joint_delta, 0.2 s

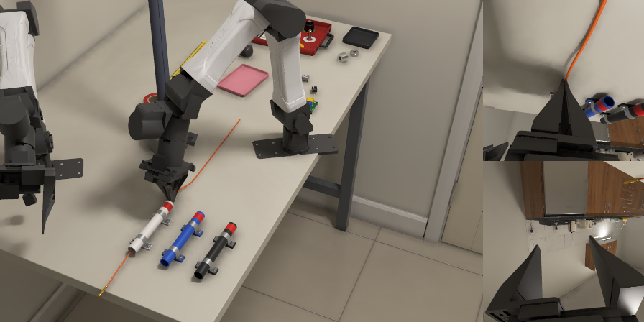R joints 3 -45 164 -10 91 -10, 355 -298 910, 95 2 -31, -8 98 -18, 75. L joints 67 9 121 29 103 29, 210 -8 814, 35 -24 -91, 57 82 0, 1. Camera 1327 -48 1836, -76 13 -64, 17 99 1

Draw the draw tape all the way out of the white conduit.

L503489511504501506499
